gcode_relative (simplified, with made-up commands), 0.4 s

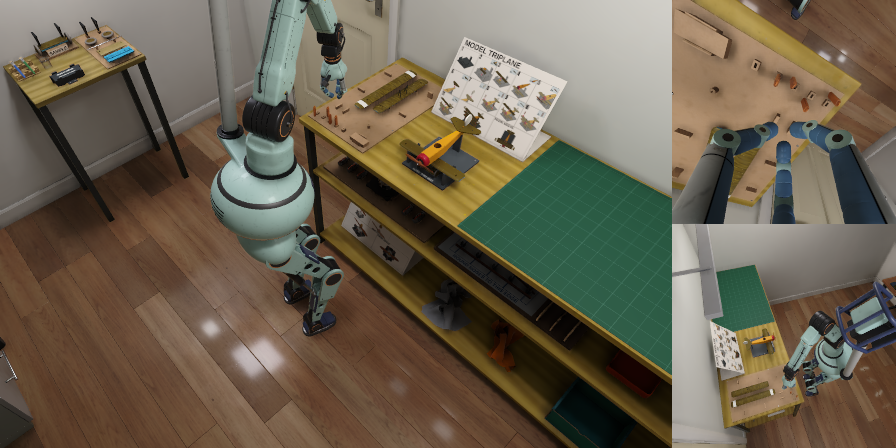R 331 242 924, 7 6 -100, -19 98 4, 17, tips 0 -16 147, 14 8 146, -14 8 147. Base. Camera -402 -1114 2016, 29 57 -77, 86 -50 -4

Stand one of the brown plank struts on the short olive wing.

G91 G1 X-20.5 Y24.8 Z-35.4 A-2.4 B3.6 C-0.3 S16.5
